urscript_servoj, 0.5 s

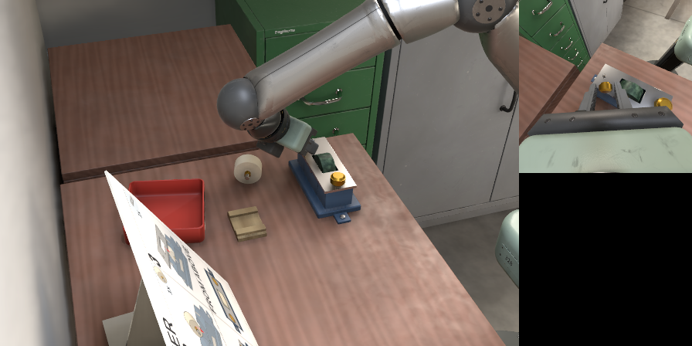R joints 18 35 4 88 -34 91 -39, 461 -243 76, -58 -40 -71, -57 82 0, 32. Torso joints 362. Camera 807 679 774, -22 -76 -61, -96 28 0
servoj([0.3172, 0.6194, 0.0649, 1.5332, -0.6011, 1.5799, -0.6745])
rq_move(181)
set_torso([0.362])

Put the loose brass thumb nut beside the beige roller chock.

servoj([0.3177, 0.6280, 0.0630, 1.5333, -0.5971, 1.5733, -0.6657])
rq_move(255)
